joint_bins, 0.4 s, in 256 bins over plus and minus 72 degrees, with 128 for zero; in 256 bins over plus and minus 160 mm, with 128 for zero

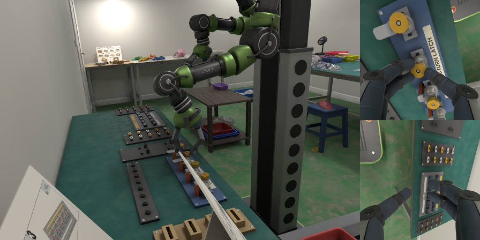R joints -10 -46 143 0 -108 2, 224 -198 248, 47 7 -88, 87 12 48, 26, tips 0 -22 145, 12 21 147, -12 21 147. L joints -1 5 75 -17 -112 -28, 432 238 69, 5 -2 -100, -88 47 -6, 14, tips 0 15 144, 12 -17 147, -12 -15 146. Torso joints 830. Base. Camera 706 1007 450, -30 -90 -31, -94 33 -6

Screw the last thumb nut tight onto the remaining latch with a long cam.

128 128 128 128 128 128 52 128 128 128 128 128 128 128 128 128 121 117 141 102 164 64 0 128 128 128 128 128 128 128 128 128 128 128 128 128
